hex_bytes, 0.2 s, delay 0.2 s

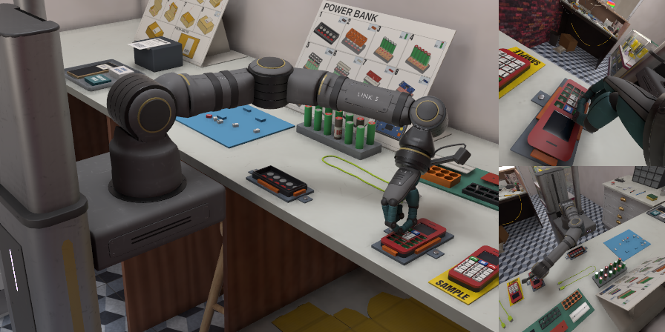R 275 623 1012, 16 96 -23, -83 0 -56, 0, tips 15 34 89, 17 41 90, 5 37 54. Base. Camera 640, 0 44 90, 100 0 0

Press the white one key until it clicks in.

8147F97B0800800800FFF7FF7C88127FF83C812800806810800800800
